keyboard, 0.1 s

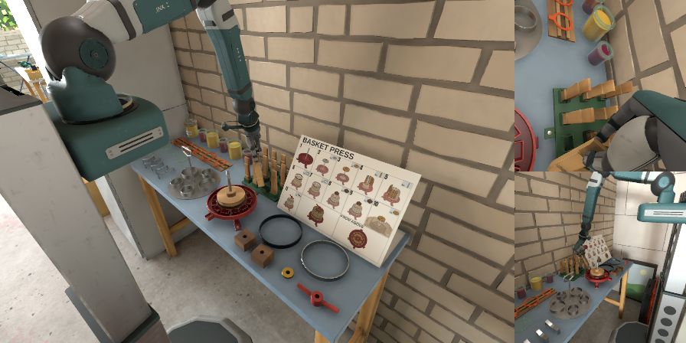R -40 536 911, 13 92 -36, 13 35 93, 0, tips 15 35 124, 16 56 126, 7 44 72. Base. Camera 1535, -4 55 84, 100 7 0

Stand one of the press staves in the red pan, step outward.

> a4 r1 s2 k3 q7 j1
